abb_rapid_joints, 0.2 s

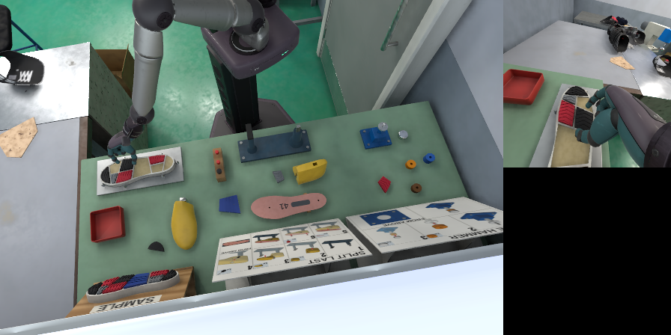R joints 83 53 -1 98 35 -17 16, 120 -599 919, 34 -27 -90, -62 -79 0, 31, tips 15 15 124, 15 78 125, 6 44 66, -10 41 58, -22 40 52. Torso joints 779. Base. Camera 779 -410 1999, -32 15 -93, 56 83 -6
MoveAbsJ [83.0,52.7,-1.1,98.3,34.6,-16.8,16.5], vmax, fine, tool0;
g_MoveTo 30.9;
Set_thumb [15.2,14.9,124.2];
Set_index [15.3,77.6,125.0];
Set_middle [6.5,44.0,65.7];
Set_ring [-9.8,40.7,57.7];
Set_little [-21.7,40.3,51.9];
Set_torso [779.1];
Set_base [0.0,0.0,0.0];

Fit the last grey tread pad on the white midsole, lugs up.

MoveAbsJ [98.5,51.8,17.2,105.2,14.5,-23.8,19.8], vmax, fine, tool0;
g_MoveTo 31.8;
Set_thumb [15.2,15.5,124.2];
Set_index [15.3,78.4,125.0];
Set_middle [6.5,44.0,71.7];
Set_ring [-9.9,40.8,62.4];
Set_little [-21.7,39.4,56.0];
Set_base [0.0,0.1,0.0];
